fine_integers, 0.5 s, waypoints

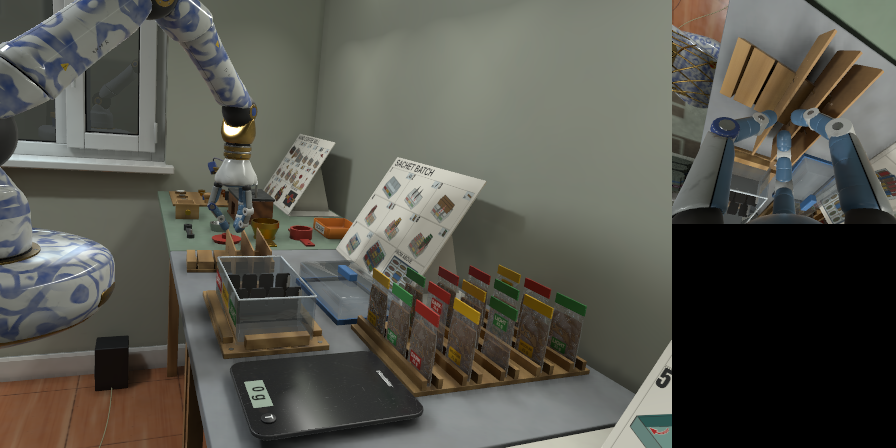R 380 410 100, 0 1 -100, 98 21 0, 20, tips 0 -18 146, 16 9 147, -16 9 147. Base. Camera 478 -715 367, 11 97 -21, 99 -10 9
38023,41046,10045,-19688,-24443,-112,2002,0,-1799,14648,1577,895,14703,-1550,895,14678,0,0,0

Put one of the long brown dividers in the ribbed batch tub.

37952,41479,9052,-19935,-24206,-177,2021,0,-1808,14648,1590,894,14699,-1570,851,14680,0,-5,1
